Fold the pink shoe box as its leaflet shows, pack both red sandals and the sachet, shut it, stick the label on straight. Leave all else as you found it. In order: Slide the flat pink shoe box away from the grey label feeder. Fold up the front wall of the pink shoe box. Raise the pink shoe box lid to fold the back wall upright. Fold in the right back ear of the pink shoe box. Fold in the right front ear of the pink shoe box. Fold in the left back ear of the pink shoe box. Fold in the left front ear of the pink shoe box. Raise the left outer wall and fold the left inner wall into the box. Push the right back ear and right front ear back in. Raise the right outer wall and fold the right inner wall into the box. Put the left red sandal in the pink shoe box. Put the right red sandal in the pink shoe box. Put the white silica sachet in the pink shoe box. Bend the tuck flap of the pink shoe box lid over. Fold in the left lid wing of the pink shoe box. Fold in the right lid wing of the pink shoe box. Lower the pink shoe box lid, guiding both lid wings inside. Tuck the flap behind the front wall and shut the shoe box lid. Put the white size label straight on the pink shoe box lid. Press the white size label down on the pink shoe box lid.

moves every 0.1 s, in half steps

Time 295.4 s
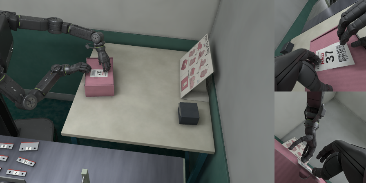C546 R433785569587549504549413502022t512522604i518557606m504556605r489557602l477558592e352788497 L454789583496600507450492586064t512499604i517422605m503422605r489422602l477421590e375736620

R505494430499492530500e498500432 L497504499
R511494421499492530500 Lm499496501
R510498426500494523500
R508504435
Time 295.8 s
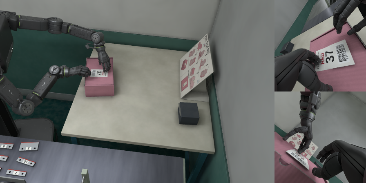C546 R434785558578562507562422505022t512522604i518557606m504556605r489557602l477558592e351788486 L454789583496600507450492586064t512499604i517422605m503423605r489422602l477421590e375736620

R504514454
R503520469499500503500 L496504500
R501520485 L485504499e495498515
L470504499e486500537
